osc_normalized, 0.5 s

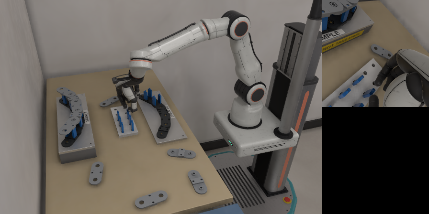R 646 -29 58, -4 13 -99, 30 -94 -14, 11, tips 24 44 155, 25 90 156, 9 62 105, -14 57 94, -30 55 85. Base. Camera 809 1116 828, -22 -81 -55, -96 27 0

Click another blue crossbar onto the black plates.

[-0.001, 0.000, -0.062, -0.009, -0.007, 0.011, 0.85, 0.000, 0.010, 0.000, 0.002, -0.007, -0.005, 0.000, 0.000, 0.000, 0.000, 0.000, 0.000, 0.000, 0.000, 0.000, 0.000, 0.000, 0.000]
